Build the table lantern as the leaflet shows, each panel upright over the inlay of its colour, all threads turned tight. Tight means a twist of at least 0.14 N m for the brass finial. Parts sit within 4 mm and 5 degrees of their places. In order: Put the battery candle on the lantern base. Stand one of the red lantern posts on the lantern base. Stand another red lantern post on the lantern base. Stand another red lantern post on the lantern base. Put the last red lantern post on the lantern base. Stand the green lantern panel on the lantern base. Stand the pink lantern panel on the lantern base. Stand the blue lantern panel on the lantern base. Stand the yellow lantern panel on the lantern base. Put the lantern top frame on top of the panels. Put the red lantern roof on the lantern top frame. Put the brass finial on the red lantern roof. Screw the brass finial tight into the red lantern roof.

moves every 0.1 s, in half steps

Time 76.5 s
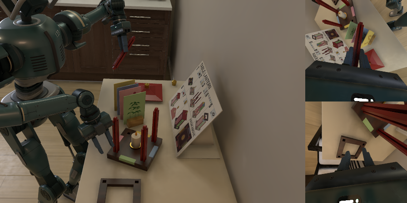C535 R467687436535592486578479559036e386627402 L474643552520589459446545571019e449623642

L471430459530510473500e657490378
L467430461536510468500e634440362
L470440461540510463500e593402362
R500498500501500498500 L476452460537512463500e546386385
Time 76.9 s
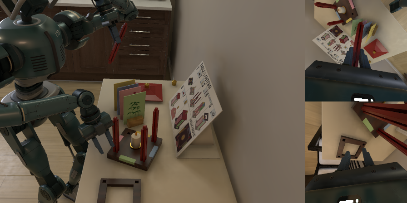C535 R467687436535593486578479559036e386627402 L468628544540590480462536585019e477612615

R500500500 L485470457534514464500e511388414
L504496447530518465500e498410426
L523526439523520472500e498444442
L540554437511522480500e499476469
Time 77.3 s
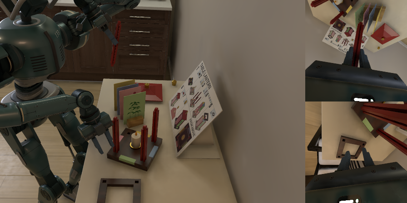C535 R467687436536592486578478559036e386627402 L468627533560580493480523595019e478593598

L550572440502524488500e501498493
L554580446497522495500e510520500
L553582447494520498500e520542498
L551586449493522499500
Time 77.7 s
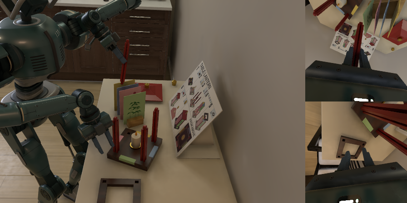C535 R467687436536592486578478559036e386627402 L479643521563576484496524597019e480596595

L550586450493522499500
L544586451494522498500
L537590450495522496500
L524592448499522494500
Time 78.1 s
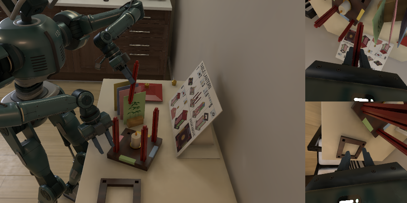C535 R467687436536592486578478559036e386627402 L489662510561574471512527596019e485609593

L505590445508524491500
L481584444518526487500e519526413
L466574447525522484500
L466562452525518484500
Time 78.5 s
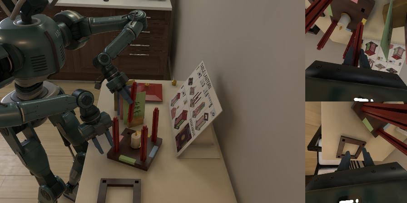C535 R468687436536592486578478559036e386627402 L487678500562572469529516594019e489615575

L476550463522514489500
L486536476515510494500
L494520485507506498500
L498508493
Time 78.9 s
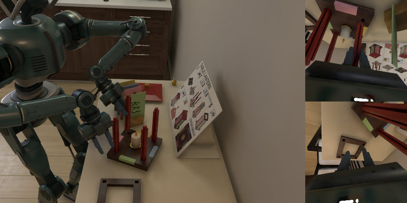C535 R467687436536592486578478559036e386627402 L483688492565571473539500592019e488619563

L498502499500500500500
hold
L500500500
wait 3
L502500501
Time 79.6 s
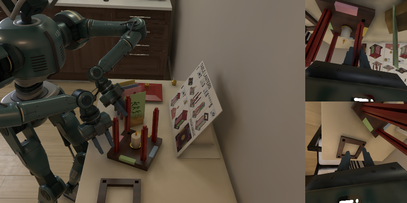C535 R467687436536592486578478559036e386627402 L483688492565571473539500592019e488619562

L502502501
L503504503
L505506504500498497500
L503508505
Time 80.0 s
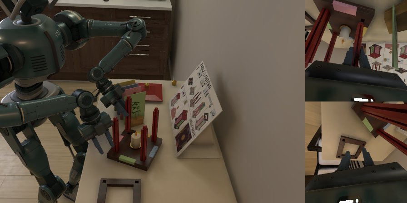C535 R467687436536592486578478559036e386627402 L483689493566571473538500593019e488619562

L502510504501498498500
L505508504
L503508503
L503510503
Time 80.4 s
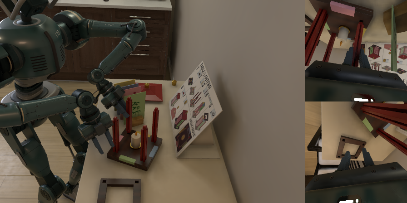C535 R467687436536592486578478559036e386627402 L484691493566571474537499593019e488621562

L502510501
L500510500498498499500
L498510499
L500510500
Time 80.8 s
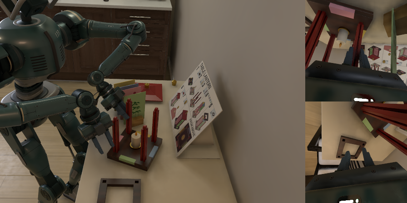C535 R467687436536592486578478559036e386627402 L484693493567570474537499593019e488622562

L502510501
L502510501
L501510498
L501508498
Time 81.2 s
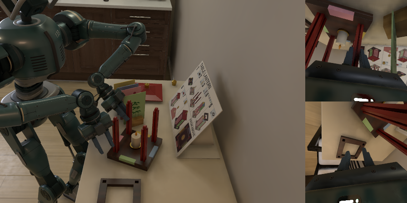C535 R467687436536592486578478559036e386627402 L484695493566570474536499593019e488624561

L501506498
hold
hold
L500500500
hold
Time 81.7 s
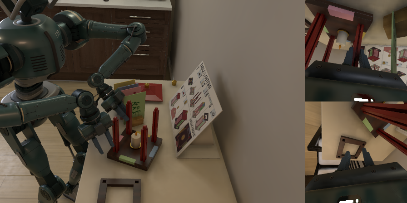C535 R467687436536592486578478559036e386627402 L484695493567570474536499593019e488624561

hold
hold
R499504482 L501500498500500500517
R500510459 L500500500
R498516429 L493494502
